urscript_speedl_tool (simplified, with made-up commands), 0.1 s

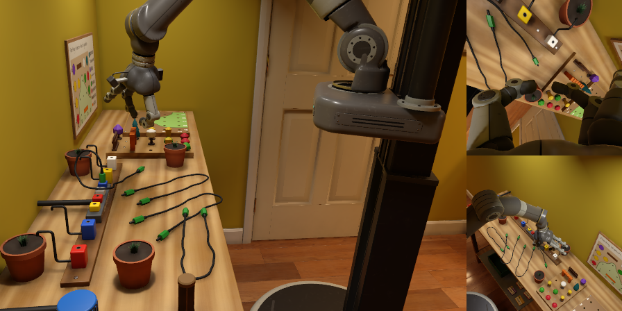R -260 310 1074, -15 96 22, -69 -26 67, 26, tips 0 -26 158, 30 125 157, 0 23 160, -30 124 157. Camera 481, 2 35 94, 100 -6 0

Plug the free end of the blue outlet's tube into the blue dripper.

speedl(in_tool([-0.038, 0.020, 0.140, 0.53, 0.20, -0.36]), a=5)
rq_move(212)
set_thumb([0.000, 0.000, 0.000])
set_index([0.000, 0.000, 0.000])
set_middle([0.000, 0.000, 0.000])
set_ring([0.000, 0.000, 0.000])
